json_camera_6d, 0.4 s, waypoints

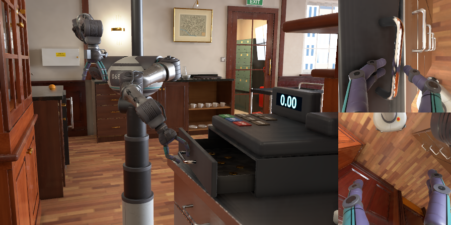R -266 -123 1148, 0 99 16, 89 7 -45, 83, tips 0 -50 96, 8 49 97, -8 49 97. L 39 134 975, 59 81 -3, -81 59 -5, 23, tips 0 18 96, 8 -17 97, -8 -17 97. Camera 338, 0 -99 -16
{"right": {"position": [-0.266, -0.123, 1.148], "rotation": [0.458, -0.143, 0.878, 0.889, 0.073, -0.452], "gripper": 0.083, "thumb": [0.000, -0.050, 0.096], "index": [0.008, 0.049, 0.097], "middle": [-0.008, 0.049, 0.097]}, "left": {"position": [0.039, 0.134, 0.975], "rotation": [0.027, -0.055, -0.998, -0.807, 0.589, -0.054], "gripper": 0.023, "thumb": [0.000, 0.018, 0.096], "index": [0.008, -0.017, 0.097], "middle": [-0.008, -0.017, 0.097]}}

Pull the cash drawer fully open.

{"right": {"position": [-0.266, -0.123, 1.148], "rotation": [0.457, -0.143, 0.878, 0.889, 0.073, -0.452], "gripper": 0.083, "thumb": [0.000, -0.050, 0.096], "index": [0.008, 0.049, 0.097], "middle": [-0.008, 0.049, 0.097]}, "left": {"position": [0.039, 0.134, 0.975], "rotation": [0.027, -0.055, -0.998, -0.806, 0.589, -0.054], "gripper": 0.011, "thumb": [0.000, 0.011, 0.096], "index": [0.008, -0.011, 0.097], "middle": [-0.008, -0.011, 0.097]}}
